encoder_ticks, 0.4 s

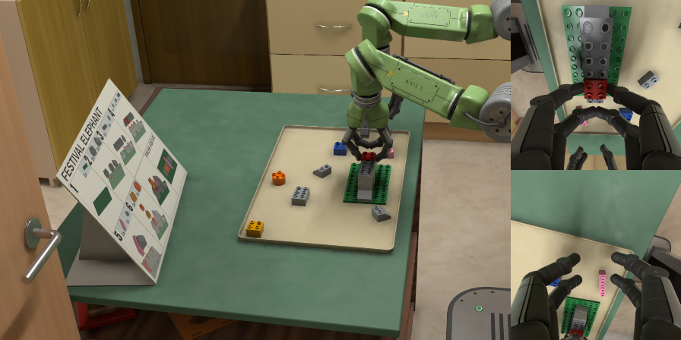R joints -6 -32 72 57 139 121 -51, 433 -158 839, -1 0 -100, -96 -27 0, 43, tips 18 -29 147, 18 30 147, -18 30 147, -18 -30 146. L joints -18 -11 34 84 58 -129 -112, 433 31 837, 0 -21 -98, 100 1 0, 25, tips 19 19 146, 18 -21 146, -18 -5 140, -18 5 141. Torso joints 747. Base. Camera 264 1584 1762, 23 -82 -53, -97 -23 -7
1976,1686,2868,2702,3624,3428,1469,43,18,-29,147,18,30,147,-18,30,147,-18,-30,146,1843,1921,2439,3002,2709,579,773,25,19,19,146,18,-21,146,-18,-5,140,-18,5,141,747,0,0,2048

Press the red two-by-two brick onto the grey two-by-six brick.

1976,1691,2867,2698,3625,3428,1468,43,18,-29,147,18,30,146,-18,30,146,-18,-29,146,1844,1931,2411,2994,2684,619,742,10,19,-11,130,18,21,122,-18,19,125,-18,-18,125,747,0,0,2048
